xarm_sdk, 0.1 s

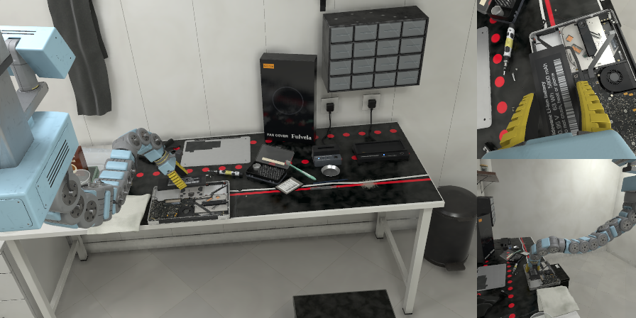R 765 -225 72, 0 -50 -87, -100 -1 0, 65. Base. Camera -820 -509 1259, 82 3 -57, -3 -100 -8
arm.set_servo_cartesian([765.4, -225.1, 71.9, -180.0, -30.1, -89.7])
arm.set_gripper_position(602)
base.move(0.0, 0.0, 0.0)

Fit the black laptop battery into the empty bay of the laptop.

arm.set_servo_cartesian([765.7, -225.8, 73.0, -180.0, -30.0, -89.7])
arm.set_gripper_position(501)
base.move(0.0, 7.6, 0.0)
